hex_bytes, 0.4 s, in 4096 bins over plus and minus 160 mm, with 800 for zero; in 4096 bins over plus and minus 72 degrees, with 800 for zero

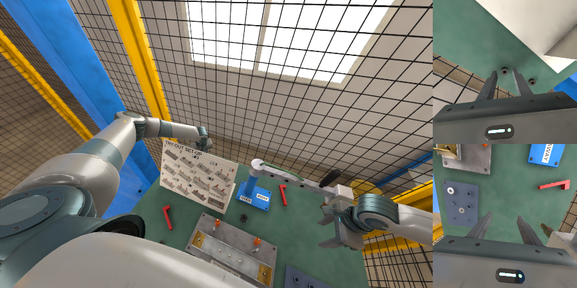R 416 655 126, -1 100 0, 40 0 92, 72. L -103 790 613, -7 98 18, -93 0 -37, 44. Base. Camera 1667, 0 73 68, 100 0 0

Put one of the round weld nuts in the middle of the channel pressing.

80080080080080080070880880181A800800800A7B800800800
